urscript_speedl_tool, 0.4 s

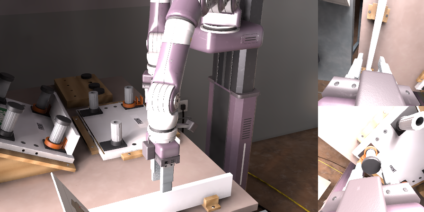R -1 536 1222, 0 100 1, -99 0 16, 50. L 12 558 810, 0 100 0, -41 0 91, 43. Base. Camera 671, 0 40 92, 100 -1 0

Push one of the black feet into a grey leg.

speedl(in_tool([0.000, 0.000, 0.038, 0.00, 0.00, 0.00]), a=5) # right
rq_move(145) # right
speedl(in_tool([0.000, 0.000, 0.000, 0.00, 0.00, 0.00]), a=5) # left
rq_move(137) # left
set_base([0.000, 0.000, 0.000])
